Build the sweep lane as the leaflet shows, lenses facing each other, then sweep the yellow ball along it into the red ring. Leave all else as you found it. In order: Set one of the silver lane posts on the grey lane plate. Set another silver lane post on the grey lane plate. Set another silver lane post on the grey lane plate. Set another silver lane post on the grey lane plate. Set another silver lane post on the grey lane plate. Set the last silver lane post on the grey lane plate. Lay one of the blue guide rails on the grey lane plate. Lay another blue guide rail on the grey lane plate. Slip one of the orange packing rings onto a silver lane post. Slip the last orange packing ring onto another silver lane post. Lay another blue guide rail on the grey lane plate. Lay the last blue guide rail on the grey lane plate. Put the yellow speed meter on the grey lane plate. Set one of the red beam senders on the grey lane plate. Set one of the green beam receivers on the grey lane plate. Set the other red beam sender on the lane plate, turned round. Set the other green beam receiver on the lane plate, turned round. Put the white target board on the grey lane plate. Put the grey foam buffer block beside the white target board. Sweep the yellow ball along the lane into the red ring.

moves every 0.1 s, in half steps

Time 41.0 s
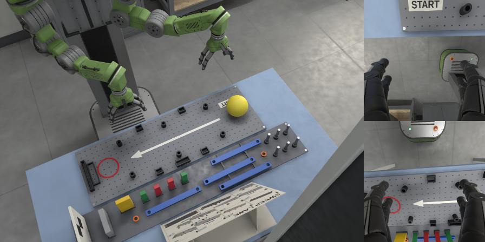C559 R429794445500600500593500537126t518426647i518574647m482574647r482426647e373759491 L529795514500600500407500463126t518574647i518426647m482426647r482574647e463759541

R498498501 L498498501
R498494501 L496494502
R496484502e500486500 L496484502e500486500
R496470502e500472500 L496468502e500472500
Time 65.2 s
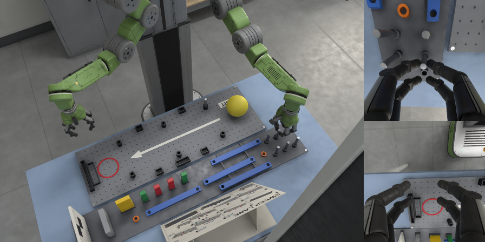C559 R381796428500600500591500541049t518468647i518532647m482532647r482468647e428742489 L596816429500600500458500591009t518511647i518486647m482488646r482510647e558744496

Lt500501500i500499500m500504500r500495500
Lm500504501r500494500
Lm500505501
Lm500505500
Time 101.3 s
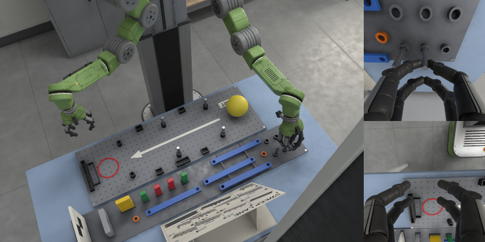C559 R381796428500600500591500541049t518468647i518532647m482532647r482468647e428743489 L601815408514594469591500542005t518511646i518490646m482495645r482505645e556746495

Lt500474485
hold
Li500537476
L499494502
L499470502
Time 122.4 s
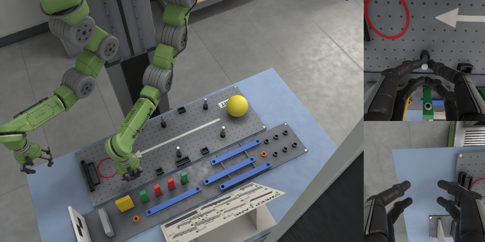C559 R345796387500600500591500541049t518468647i518532647m482532647r482468647e392744448 L434815382500600500591500542006t518511646i518490646m482496646r482506646e468747451

Lt500495498i500508497m500508497r500492497
Lt500501500i500499500m500499500r500501500
Lt500501500i500499500m500499500r500501500
Lt500501500i500499500m500499500r500501500
Lt500502499i500498499m500498499r500501499
Lt500506500i500495500m500493500r500507500
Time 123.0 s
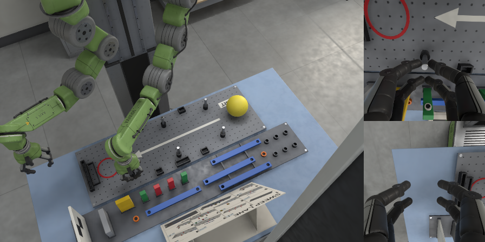C559 R345796387500600500591500541049t518468647i518532647m482532647r482468647e392744448 L434815382500600500591500542011t518514646i518487646m482494646r482509646e468747451

Lt500507500i500494500m500489500r500508500
Lt500504501i500497501
Lt500500501m500493500r500504500
hold
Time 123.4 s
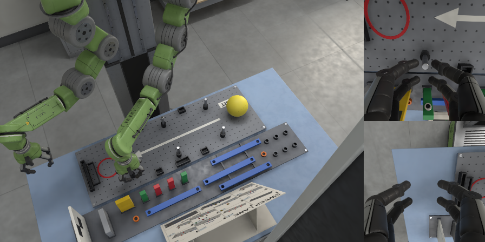C559 R345796387500600500591500541049t518468647i518532647m482532647r482468647e392744448 L434815382500600500591500542022t518520646i518482646m482484646r482516646e468747451

hold
hold
L501474503
L503450503t500503500i500497500m500497500r500504500
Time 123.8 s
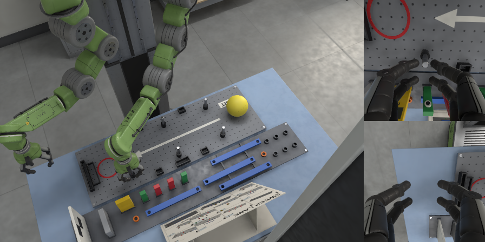C559 R345796387500600500591500541049t518468647i518532647m482532647r482468647e392744448 L434813382500600500591500542020t518518647i518483647m482482646r482517646e468747451

L519444502500494500500t500505500i500494500m500495500r500506500
L539450502500488500500
L572462499501478498500
L602476496501470498500
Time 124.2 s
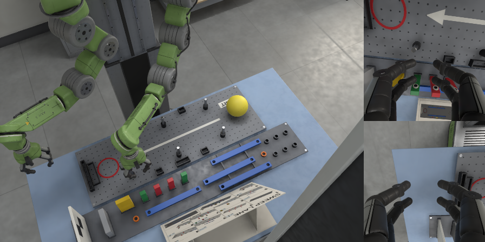C559 R345796387500600500591500541049t518468647i518532647m482532647r482468647e392744448 L445802381500600500585500552030t518523647i518477647m482477646r482523646e472748453

L618490495500460500500m500499500
L625498493500452500500
L624504495503446499500
L622508494503442499500
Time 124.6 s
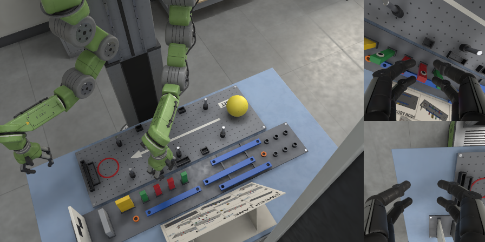C559 R345796387500600500591500541049t518468647i518532647m482532647r482468647e392744448 L468802380499600500565501576031t518523647i518477647m482477646r482523646e484752455

L622510494501438498500
L622510496501436498500
L622510496501438498500
L622512494499438497500
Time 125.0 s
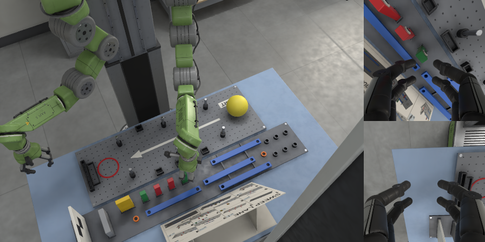C559 R345796387500600500591500541049t518468647i518532647m482532647r482468647e392744448 L494804379499600501524500597031t518523647i518477647m482476646r482523646e494753455

L622514494498440499500
L621514494498442499500
L620518496501448498500
L617526497501454498500
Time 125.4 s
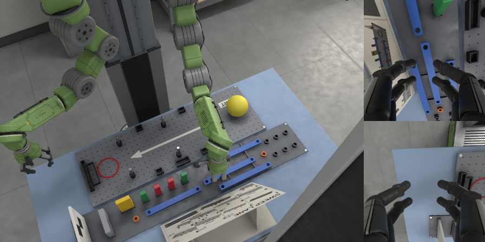C559 R345796387500600500591500541049t518468647i518532647m482532647r482468647e392744448 L523809377499600501478499597031t518523647i518477647m482476646r482523646e504751452

L608536497498462499500
L593546497498470499500
L560548498498482499500
L526542500498492499500
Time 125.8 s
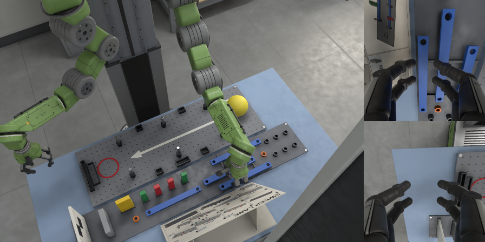C559 R345796387500600500591500541049t518468647i518532647m482532647r482468647e392744448 L540819376499600501459499591031t518523647i518477647m482476646r482523646e513747448

L505526502
L499508502
L499500502499500497500
hold
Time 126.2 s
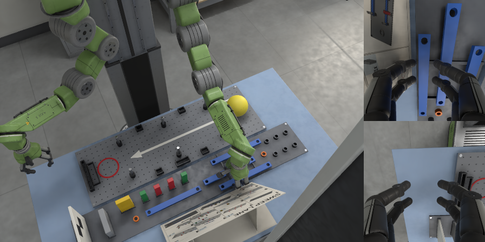C559 R345796387500600500591500541049t518468647i518532647m482532647r482468647e392744448 L540821376500600500458499591031t518523647i518477647m482476646r482523646e514747448

L499498502498500499500
hold
hold
L501514503
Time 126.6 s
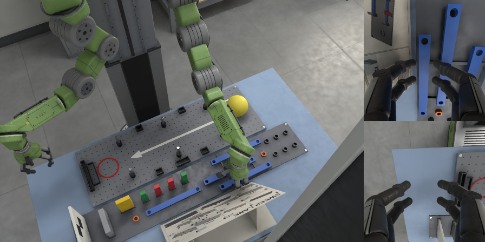C559 R345796387500600500591500541049t518468647i518532647m482532647r482468647e392744448 L540821376500600500458500591031t518523647i518477647m482476646r482523646e514748448

L500528500
L500534500
L502530501
L501518503
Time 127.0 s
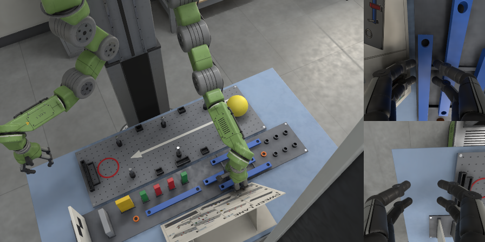C559 R345796387500600500591500541049t518468647i518532647m482532647r482468647e392744448 L540828376500600500458500591030t518523647i518477647m482476646r482523646e514746446

hold
hold
Lt500497500i500503500m500502500r500498500
Lt500495500i500505500m500505500r500493500
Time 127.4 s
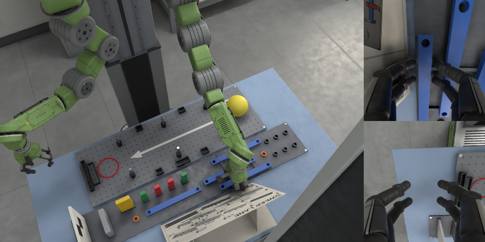C559 R345796387500600500591500541049t518468647i518532647m482532647r482468647e392744448 L540828376500600500458500591028t518522647i518478647m482477646r482522646e514746446

Lt500495500r500496500
Lt500495500i500505500m500505500r500496500
Lt500495500i500501500m500505500r500501500
Lt500498500i500502500m500501500r500499500
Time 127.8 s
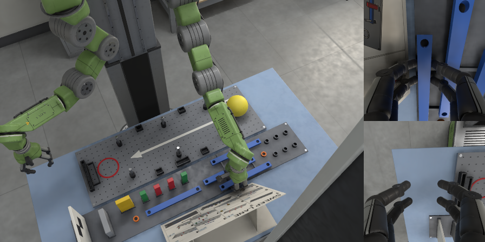C559 R345796387500600500591500541049t518468647i518532647m482532647r482468647e392744448 L540828376500600500458500591021t518518647i518480647m482481647r482520646e514746446

Lt500489495i500516493m500515494r500485494
Lt500480491i500530486m500527487r500471487
Lt500477488i500534482m500531483r500468483
Li500533483m500531484r500469485
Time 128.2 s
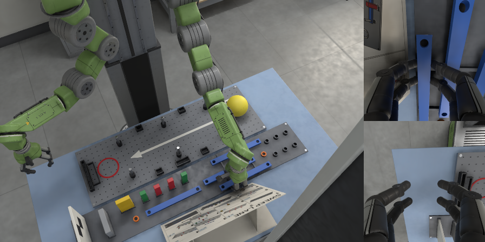C559 R345796387500600500591500541049t518468647i518532647m482532647r482468647e392744448 L540829376500600500458500591018t518516646i518482646m482483646r482517645e514746446

Lr500470485
hold
Li500533482r500469484
L500496504
L498480505i500534482m500532483
L494460508
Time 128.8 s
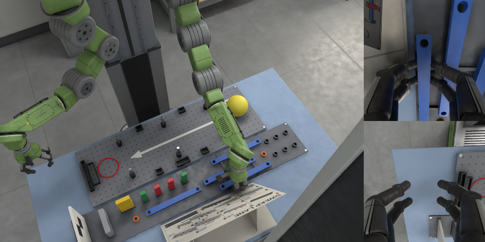C559 R345796387500600500591500541049t518468647i518532647m482532647r482468647e392744448 L540827376500600500458500591018t518516646i518482646m482483646r482517645e514747447

L474448526
L449444547
L427446568
L414448578
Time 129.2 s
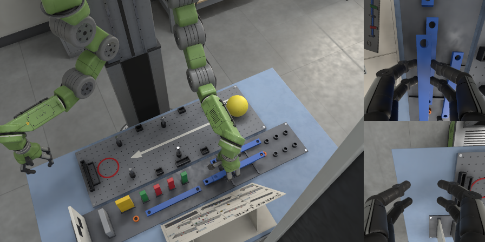C559 R345796387500600500591500541049t518468647i518532647m482532647r482468647e392744448 L530815384500600499459501591018t518516646i518482646m482483646r482517645e507756459

L409456583
L408460582504500502500
L408464582
L408470582
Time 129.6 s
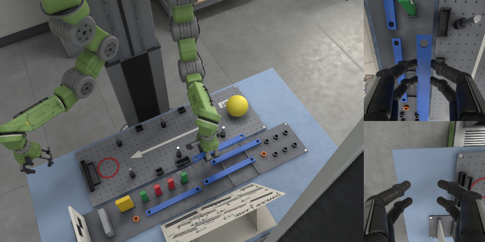C559 R345796387500600500591500541049t518468647i518532647m482532647r482468647e392744448 L511806401500600499459501591018t518516646i518482646m482483646r482517645e498763476

L417482575
L431498564
L456518540
L480532520
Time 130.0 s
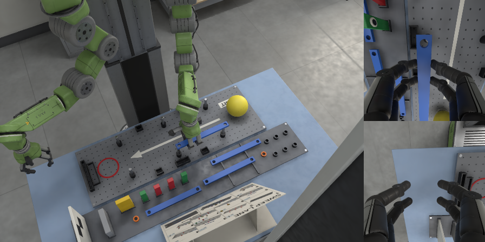C559 R345796388500600500591500541049t518468647i518532647m482532647r482468647e392744448 L496805414500600499459501591018t518516646i518482646m482483646r482517645e494766488

L495524507
hold
hold
hold
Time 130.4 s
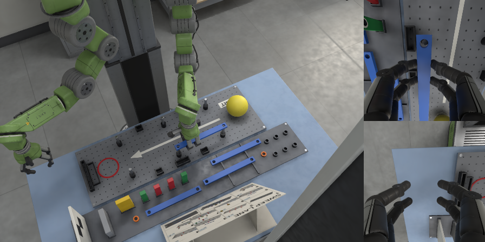C559 R345796387500600500591500541049t518468647i518532647m482532647r482468647e392744448 L495809414500600500459500591018t518516646i518482646m482483646r482517645e494767489

hold
hold
L501500503
L499506502501502498500
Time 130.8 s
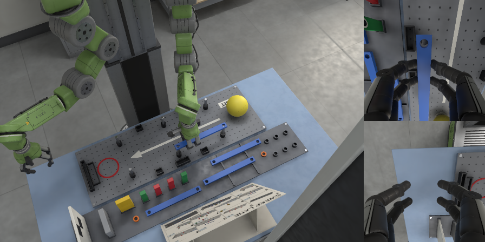C559 R345796387500600500591500541049t518468647i518532647m482532647r482468647e392744448 L495809415500600500459500591018t518516646i518482646m482483646r482517645e494767489

L499508502501504498500
L501506503
L501504503
L500504504
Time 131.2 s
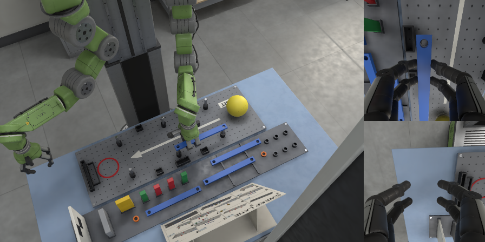C559 R345796387500600500591500541049t518468647i518532647m482532647r482468647e392744448 L495810414501600501460500592018t518516646i518482646m482483646r482517645e493767489

L501506503
L501508503
L501508503
hold
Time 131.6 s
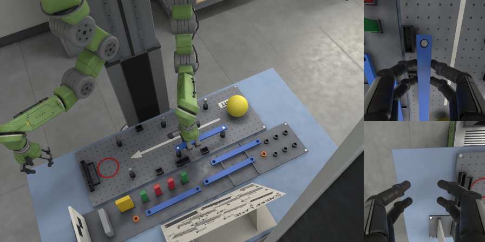C559 R345796387500600500591500541049t518468647i518532647m482532647r482468647e392744448 L495812415500600501460500592018t518516646i518482646m482483646r482517645e493767489

hold
hold
L501514503
L501528503
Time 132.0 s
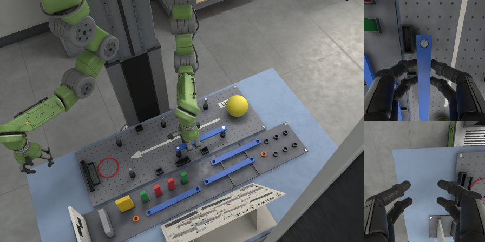C559 R345796387500600500591500541049t518468647i518532647m482532647r482468647e392744448 L495813415501600501460500592018t518516646i518482646m482483646r482517645e493768490

L501532503
L502532501
L502532501
L501528503
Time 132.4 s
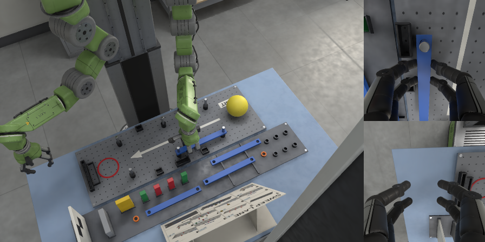C559 R345796387500600500591500541049t518468647i518532647m482532647r482468647e392744448 L495821414500600501460499592018t518516646i518482646m482483646r482517645e493769490

L498516504
L499504502500500500500
hold
hold
Lt500483492i500526488m500525488r500476489
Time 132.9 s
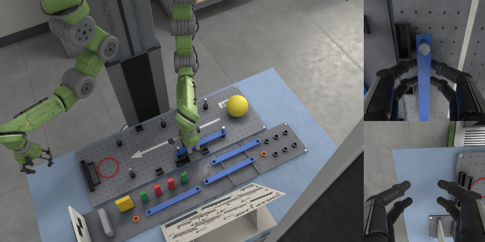C559 R345796387500600500591500541049t518468647i518532647m482532647r482468647e392744448 L495823414501600501460499592019t518517646i518482646m482482646r482518646e493769490

Lt500494498i500510497m500509497r500491497
Lt500501500i500499500m500499500r500501500
Lt500501500i500499500m500499500r500501500
Lt500501500i500498500m500498500r500501500
Lt500502500i500498500m500498500r500501500
Lt500504500i500496500m500496500r500504500
Li500497500m500497500r500503500
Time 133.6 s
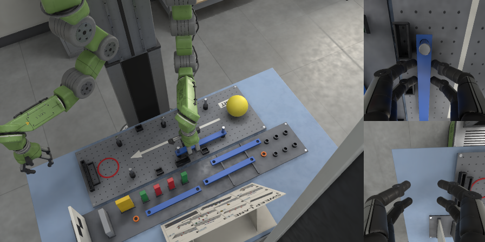C559 R345796387500600500591500541049t518468647i518532647m482532647r482468647e392745448 L495823414501600501460499592026t518520646i518478646m482479646r482520646e493769490

Lt500503500
Lr500501500
Lt500501500m500499500r500501500
Lt500501500
Lr500501500
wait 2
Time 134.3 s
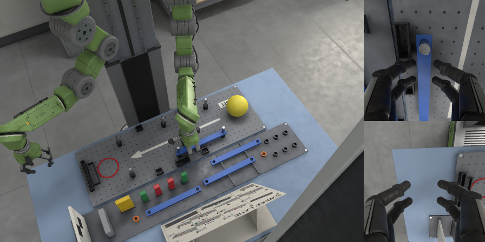C559 R345796387500600500591500541049t518468647i518532647m482532647r482468647e392744448 L495823414501600501460499592031t518524647i518476646m482476646r482523646e493769490

R526498496500496500500t500505500i500495500m500495500r500505500 L503476503
R555498489500492500500 L507452505
R588496479500486500500t500505500i500495500m500495500r500505500 L527444512
R610496474500478500500t500505500i500495500m500495500r500505500 L551448522
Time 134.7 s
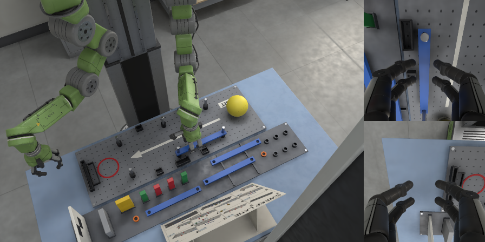C559 R358796384500600501588500548039t518473647i518528647m482528647r482472647e395745450 L499814416501600500460500592031t518524647i518476646m482476646r482523646e494768491

R622496470500470500500t500503499i500496499m500496499r500504499 L580456533
R627498468498466499500t500511497i500484495m500484495r500516495 L602464540
R627498468499460497500t500502499i500497499m500497499r500503499 L611472546
R627498468499456497500t500508498i500489497m500489497r500511497 L613478551
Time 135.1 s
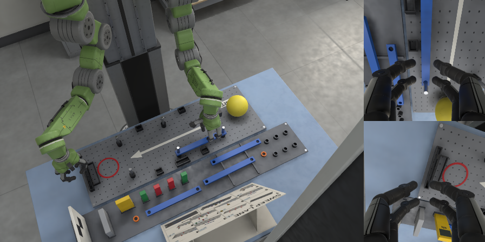C559 R385796377499600500572500570022t518480645i518518644m482518644r482482644e400746452 L520806425500600500460500592031t518524647i518476646m482476646r482523646e496766494

R625496467499454497500t500496502i500506503m500506503r500494503 L611484555
R625498467501452498500 L607486560
R627498468501450498500 L605488565
R627498468499448497500 L602488571501500498500
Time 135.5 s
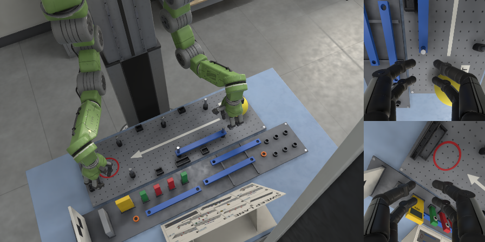C559 R412796370499600501543500590030t518477646i518523647m482523647r482477647e404745446 L542803437500600500460500592031t518524647i518476646m482476646r482523646e498764496

R625498467499448497500 L599488578
R625500467499448497500 L594488585
R628502466499448497500 L588488589
R626508466499450497500 L582490592
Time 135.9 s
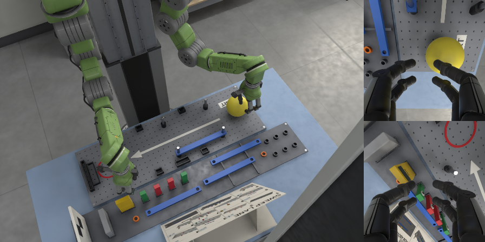C559 R440796363499600501506499600030t518477647i518523647m482523647r482477647e412744436 L562801455500600499460500592031t518524647i518476646m482476646r482523646e501762497

R624514467499452497500 L578488597
R624522467497456497500e558482447 L573488602
R621534468497460497500 L567488606
R613548471497464497500 L565488607
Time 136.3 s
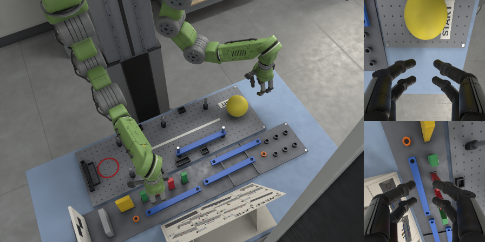C559 R466803356498600501475499597030t518477647i518523647m482523647r482477647e425740424 L577799476500600499460500592031t518524647i518476646m482476646r482523646e506760499

R596570474497468497500 L559488604
R574586480497474497500 L553490599
R542582488497484497500 L539492580
R516564494497492497500 L524492554502500501500
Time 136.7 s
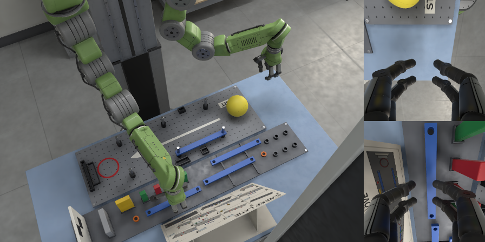C559 R480820353498600501459498591031t518477647i518523647m482523647r482477647e437739415 L587797495500600499460500592031t518524647i518476646m482476646r482523646e513757501

R501538498497496497500 L511494529
hold
hold
hold
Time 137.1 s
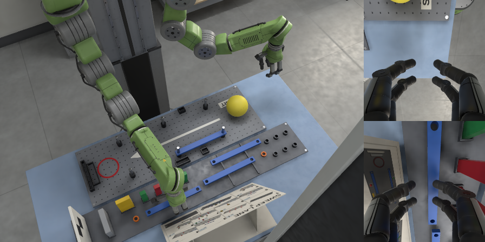C559 R480823353500600500458500591030t518477647i518523647m482523647r482477647e437740414 L588797497499600500460500592031t518524647i518476646m482476646r482523646e515756502

hold
hold
L497498501
R496500498
hold
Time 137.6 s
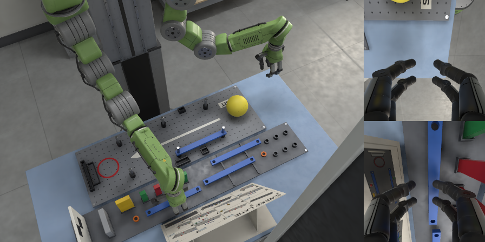C559 R480823353500600500458500591030t518477647i518523647m482523647r482477647e437740414 L588797497499600500460500592031t518524647i518476646m482476646r482523646e515756502

hold
hold
R496506500
R496516498
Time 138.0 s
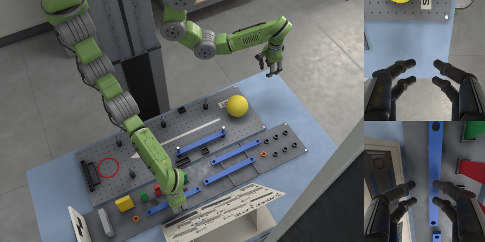C559 R479824352500600500458500591030t518477647i518523647m482523647r482477647e437740414 L588797497499600500460500592031t518524647i518476646m482476646r482523646e515756502

R496518498
R498518499
R501510494e504500495 Le496488500
R502506490e511490481
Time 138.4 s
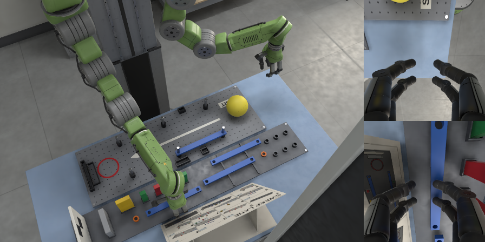C559 R480826351500600500459500591031t518477647i518524647m482524647r482477647e438739412 L588797497499600500460500592031t518524647i518476646m482476646r482523646e515755502

R504506486
R505506485
R501500492
R495494498
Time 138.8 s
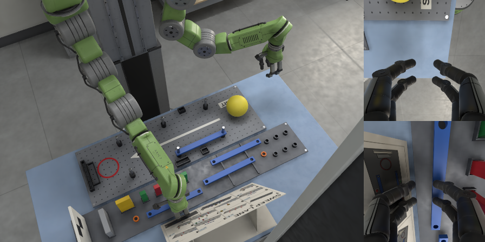C559 R481826349499600500458499591031t518477647i518524647m482524647r482477647e441736408 L588797497499600500460500592031t518524647i518476646m482476646r482523646e514755502

R474488504
R457480509
R446480514
R451480513
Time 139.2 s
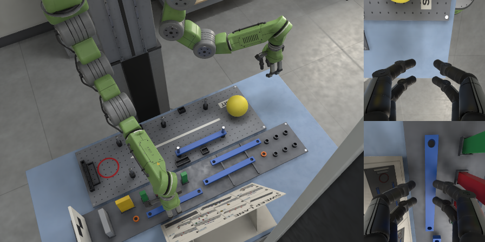C559 R474823350500600500458500591031t518477647i518523647m482523647r482477647e434741413 L588796497499600500460500592031t518524647i518476646m482476646r482523646e514755502

R468488508
hold
hold
R499500502
